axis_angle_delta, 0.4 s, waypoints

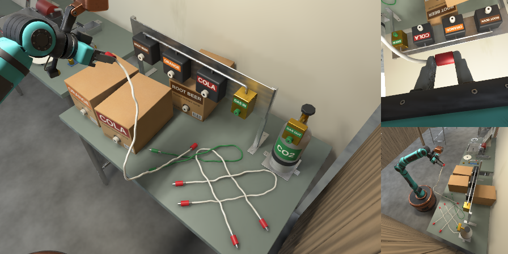R 728 139 1305, 74 6 -67, -8 100 0, 31. Base. Camera 434 -511 1800, 45 44 -78, 71 -70 1

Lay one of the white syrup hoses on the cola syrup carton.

position: 7.5 7.5 -14.2; rotation: -0.01 0.01 -1.00 23.5; gripper: 2.2
base: 0.0 0.0 0.0
